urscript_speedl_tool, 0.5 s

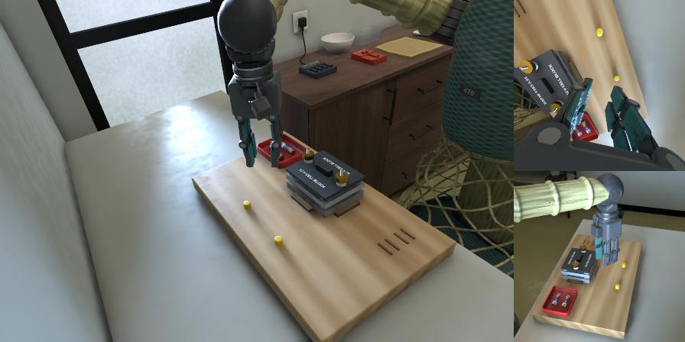R -26 343 520, 0 100 0, -99 0 16, 34. Camera 504, -7 60 80, 99 11 0

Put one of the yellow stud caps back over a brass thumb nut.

speedl(in_tool([0.051, 0.059, 0.078, 0.00, 0.01, -1.30]), a=5)
rq_move(178)
